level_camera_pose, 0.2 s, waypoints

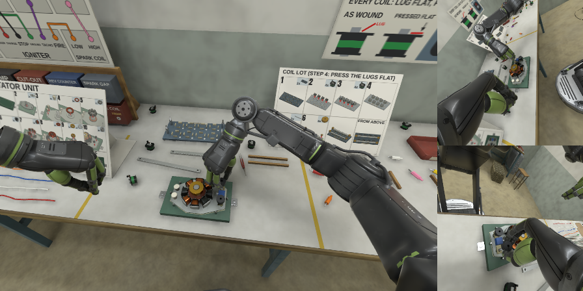R 10 493 331, 0 100 -2, -71 -1 -70, 18, tips 15 29 124, 24 62 125, 6 62 126, -10 43 56, -22 42 51. L -277 371 231, 0 100 -1, -90 0 -45, 0, tips 16 -46 123, 24 -50 126, 6 -47 124, -10 -42 58, -22 -41 53. Base. Head -6 46. Camera 1377, 0 72 70, 100 0 0
R502623333500600498429499430018t500500500i500500500m500500500r500500500l500500500 L431593308500600499410500455000t500500500i500500500m500500500r500500500l500500500 B500500500 E500500

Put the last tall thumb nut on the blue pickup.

R503625333498600500429499430003t501514496i499493498m500494497r500499500l501500500 Lt501494498i499505498m500502499
